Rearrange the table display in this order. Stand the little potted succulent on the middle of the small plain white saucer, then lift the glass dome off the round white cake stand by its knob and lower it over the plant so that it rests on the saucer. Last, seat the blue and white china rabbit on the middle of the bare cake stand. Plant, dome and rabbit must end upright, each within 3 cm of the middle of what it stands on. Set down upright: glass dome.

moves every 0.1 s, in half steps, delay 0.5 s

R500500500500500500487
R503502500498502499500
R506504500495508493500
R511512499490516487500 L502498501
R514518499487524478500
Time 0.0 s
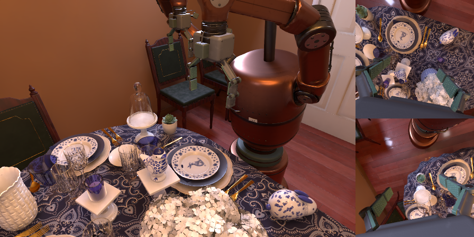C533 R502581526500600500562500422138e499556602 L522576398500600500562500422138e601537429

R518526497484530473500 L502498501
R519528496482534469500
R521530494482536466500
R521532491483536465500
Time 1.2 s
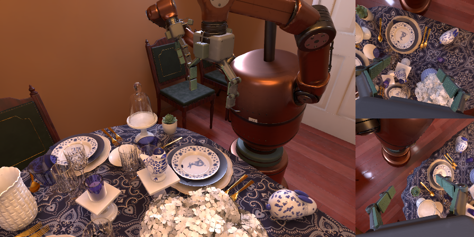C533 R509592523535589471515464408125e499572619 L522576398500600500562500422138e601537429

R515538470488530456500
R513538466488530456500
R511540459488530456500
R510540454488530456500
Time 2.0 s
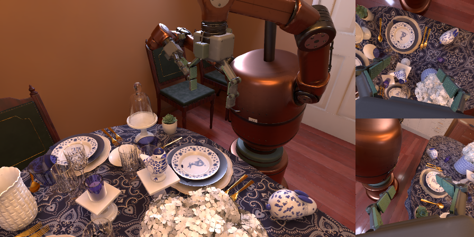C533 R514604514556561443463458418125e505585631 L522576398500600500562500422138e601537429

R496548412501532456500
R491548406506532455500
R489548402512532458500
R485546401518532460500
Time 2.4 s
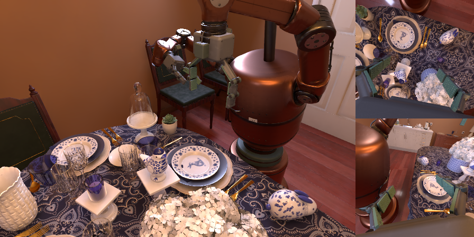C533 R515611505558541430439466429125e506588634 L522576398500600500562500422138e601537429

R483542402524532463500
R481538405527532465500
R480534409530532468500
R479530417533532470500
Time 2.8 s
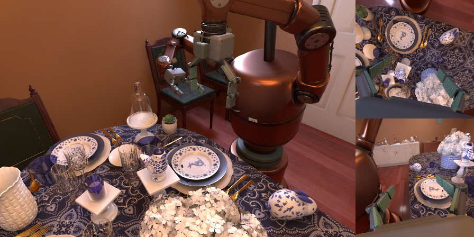C533 R514620488553525419419489443125e499586626 L522576398500600500562500422138e601537429

R475524424533534473500
R476520432533534476500
R475516440534536479500
R476516448534538479500
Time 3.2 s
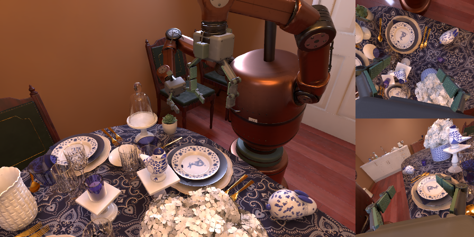C533 R511627473545527415411513457125e492584616 L522576398500600500562500422138e601537429

R475514455534540482500
R474514462531540482500
R475512471530542483500
R474514478530544483500e517438446
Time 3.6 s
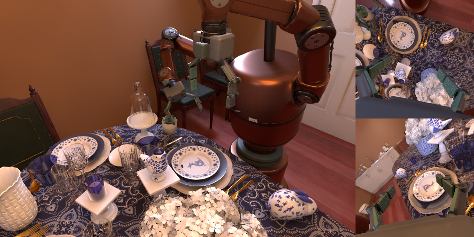C533 R507632461534537414409535479125e486581604 L522576398500600500562500422138e601537429

R475512486531544485500e521438450
R477510493530544486500e523440454
R477510502527544486500e518458463
R478510510527546486500e509476471
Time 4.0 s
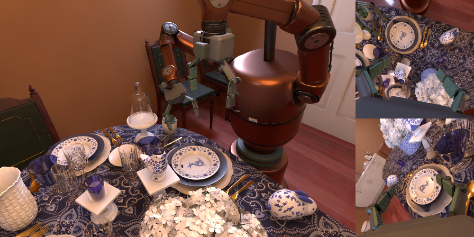C533 R502635452518552417413548512125e486569591 L522576398500600500562500422138e601537429

R477510517527546486500e504488477
R479512524527546486500
R483512533526546488500
R484508541526548488500
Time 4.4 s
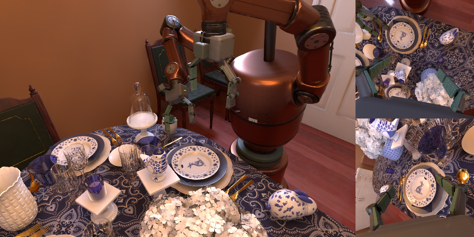C533 R497637450503565424425552542125e489560583 L522576398500600500562500422138e601537429

R486508551526546488500e510482488
R486510559529546488500e508484494
R486512569529546488500e510484498
R488512576530546486500
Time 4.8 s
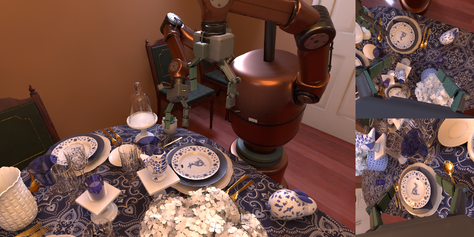C533 R494639453491575435442550565125e490558581 L522576398500600500562500422138e601537429

R491510584530544486500e512486505
R492512590530544486500e504498508
R491514597532544487500e501500511
R493516601533544489500e505496510
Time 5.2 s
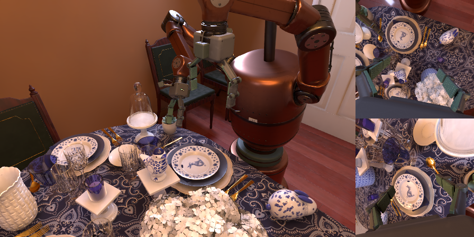C533 R491641462481585451467541585125e492555579 L522576398500600500562500422138e601537429

R495518605533542489500e508494506
R496518604533538489500e502500510
R495522593529532490500e491516511
R495524571524524494500e486520507
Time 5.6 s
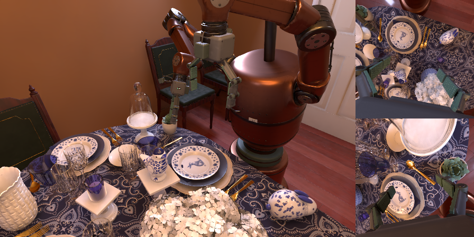C533 R489643477478593472494528596125e494552580 L522576398500600500562500422138e601537429

R497520544515516497500
R496512520
hold
hold
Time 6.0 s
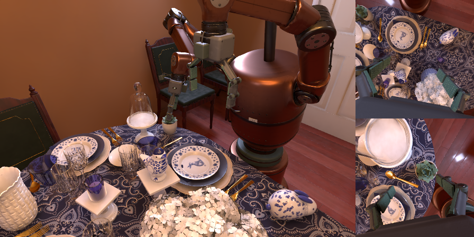C533 R488646494481598495519509598125e494552582 L522576398500600500562500422138e601537429

R500500500
hold
R502512501
R499532504500500503500
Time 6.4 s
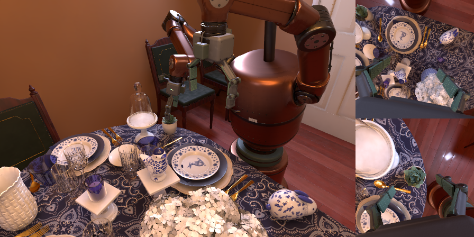C533 R487649502483598505528500596125e493555584 L522576398500600500563500422138e601537429

R495556506
R489572507500502503483
R488576505e480524480
R488574505
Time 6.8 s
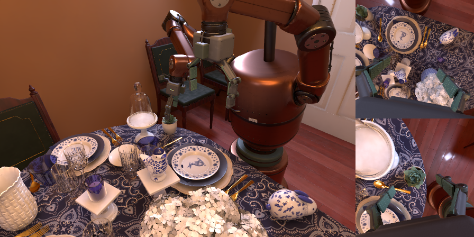C533 R487649502483598505529500596125e493555583 L522576398500600500562500422138e601537429

R489566504
R490556505
R495538503
hold
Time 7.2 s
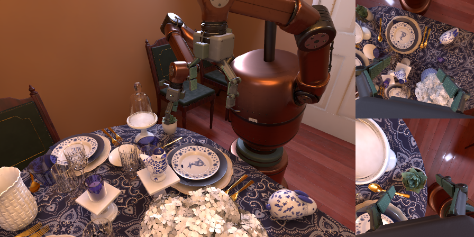C533 R486658503481598506529500596123e490558582 L522576398500600500562500422138e601537429

R500504500
R500500500500500500460
R500500500500500500460
R500500500500500500460
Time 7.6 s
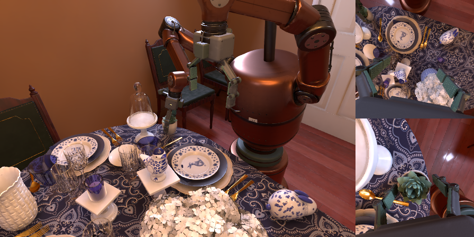C533 R484670503481598506530500596108e487562578 L522576398500600500562500422138e601537429

R502498501500500500460
R502498501500500500460
R502498501500500500460
R500500500500500500460
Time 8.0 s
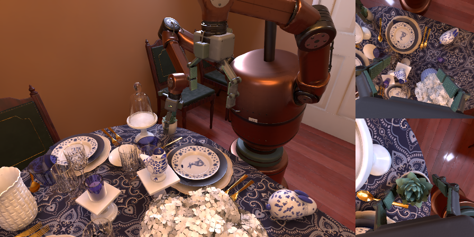C533 R484671504481598506529500596106e486563578 L522576398500600500562500422138e601537429

R500500500500500500490
R500500500500500500490
R500500500500500500490
hold
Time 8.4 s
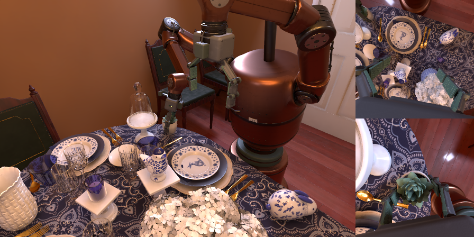C533 R484671504481598506529500596082e486563578 L522576398500600500562500422138e601537429

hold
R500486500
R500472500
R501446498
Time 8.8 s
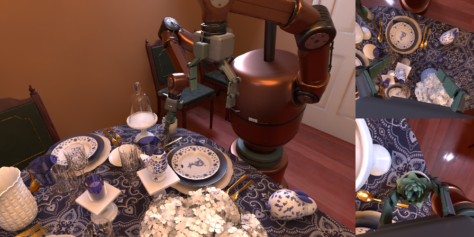C533 R484671504481598506529500596081e486563578 L522576398500600500562500422138e601537429

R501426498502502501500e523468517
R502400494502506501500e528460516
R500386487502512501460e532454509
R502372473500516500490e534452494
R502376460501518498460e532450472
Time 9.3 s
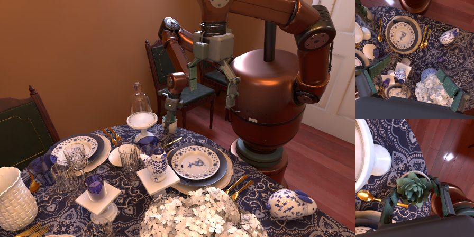C533 R484670504482598506529500596081e487563579 L522576398500600500562500422138e601537429

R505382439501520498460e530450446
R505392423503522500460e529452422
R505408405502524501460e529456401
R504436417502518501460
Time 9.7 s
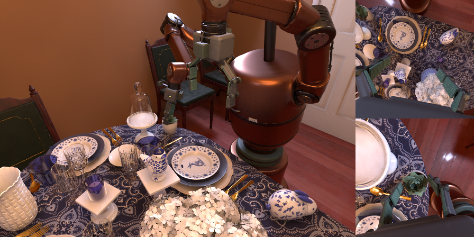C533 R484655503481598506532500595083e491557582 L522576398500600500562500422138e601537429

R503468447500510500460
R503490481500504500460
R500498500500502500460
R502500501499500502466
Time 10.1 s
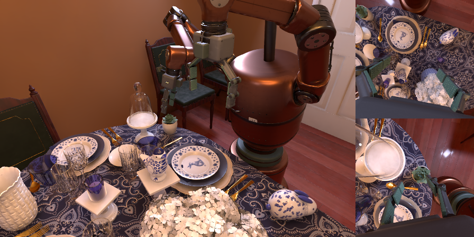C533 R484634494482598508543500590069e496549575 L522576398500600500562500422138e601537429

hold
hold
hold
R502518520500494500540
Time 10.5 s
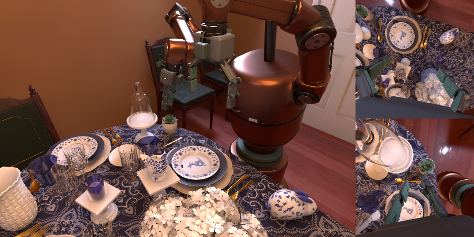C533 R485626483483598511550499586029e499545564 L522576398500600500562500422138e601537429

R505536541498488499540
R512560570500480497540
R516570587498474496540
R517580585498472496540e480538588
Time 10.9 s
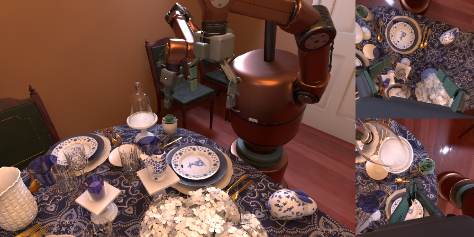C533 R485626483483598510550500586000e499545564 L522576398500600500562500422138e601537429

R512580570498474496540e483538572
R505570544500482497540
R499554523501488498540
R498532509500496500540
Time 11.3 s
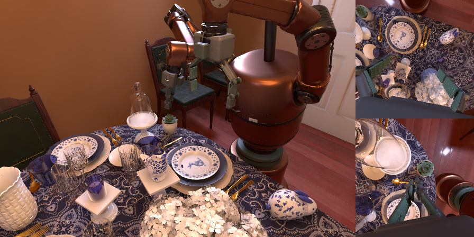C533 R486631488482598509545500589009e497547570 L522576398500600500562500422138e601537429

R500514503500498500540
R502502501500500500540
R500498500500500500540
R500498500500500500540
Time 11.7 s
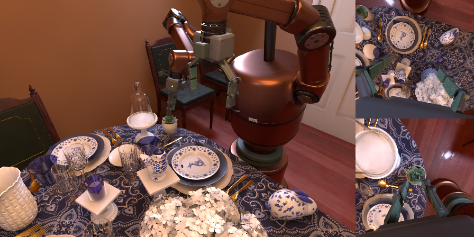C533 R487645501483598505531500595044e494554583 L522576398500600500562500422138e601537429

R500498500500500500536
hold
hold
R500500500
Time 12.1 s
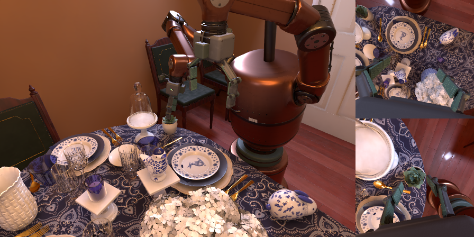C533 R487649502483598505529500596080e492555584 L522576398500600500562500422138e601537429

hold
hold
R499520502
R497542503
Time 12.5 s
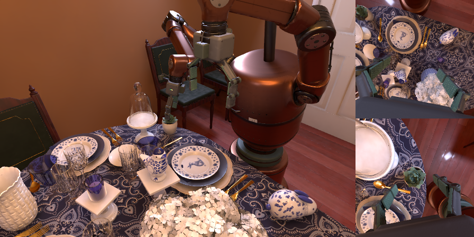C533 R487649502483598505529500596116e492555584 L522576398500600500562500422138e601537429

R495564503
R492574504499500502483e482522484
R490576505e482522484
R490574505e482524484
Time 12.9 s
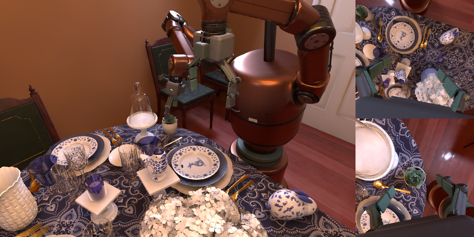C533 R487649502483598505529500596125e492555584 L522576398500600500562500422138e601537429

R490562505498500499500e483524486
R492548504
R496528502
hold
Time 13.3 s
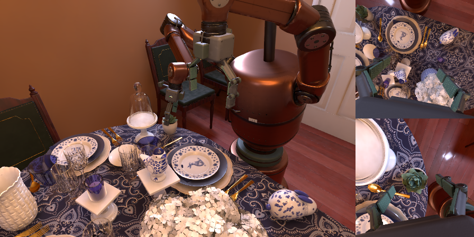C533 R486661503483598505529500596119e489559581 L522576398500600500562500422138e601537429

hold
R500500500500500500460
R500500500500500500460
R500498500500500500460
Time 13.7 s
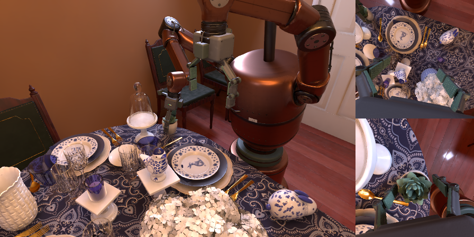C533 R484670503484599505529500596108e487562579 L522576398500600500562500422138e601537429

R502498501500500500460
R502498501500500500460
R502500501500500500460
R500500500500500500460
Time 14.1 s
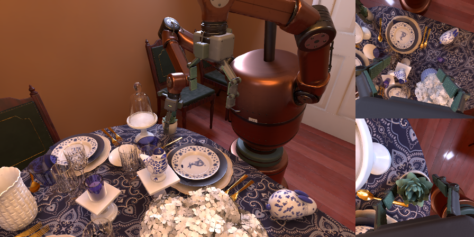C533 R484671503484599505529500596107e486563578 L522576398500600500562500422138e601537429

R500500500500500500490
R500500500500500500490
R500500500500500500490
hold
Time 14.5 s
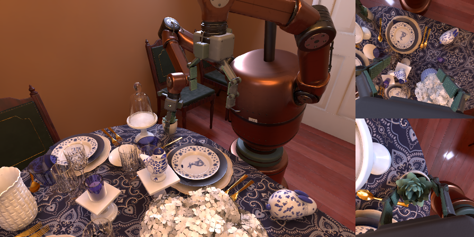C533 R484671503484599505529500596081e486563579 L522576398500600500562500422138e601537429

hold
hold
hold
R500486500
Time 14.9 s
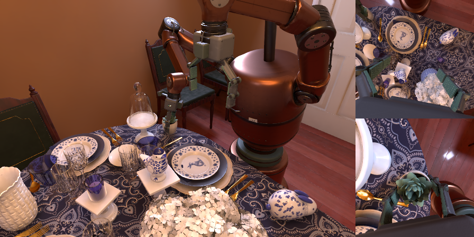C533 R484671503484599505529500596081e486563579 L522576398500600500562500422138e601537429

R500470500
R500446500499502502500
R501424498499504502500
R501400493502508501500e527462515
R501382483500512500500e532454506
R504370467500516500500e534448487
R509370452500518500500e533448467
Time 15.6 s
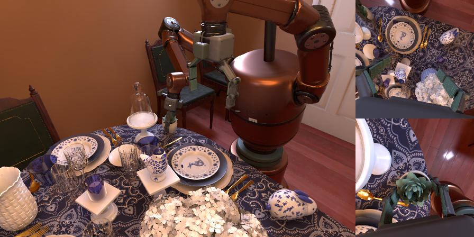C533 R484670503484599505529500596080e487563579 L522576398500600500562500422138e601537429

R510380432503520500500e529448438
R511392415503522500500e530450415
R514408397502522501500e530454397
R513420385499524502500e532462385
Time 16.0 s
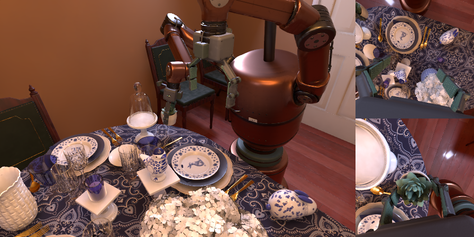C533 R484655502484599505533501594080e491558583 L522576398500600500562500422138e601537429

R504436378499524502500e529474376
R490448376499526502500e526490373
R462464381500526500500e519508372
R436478390499526502500e510526383
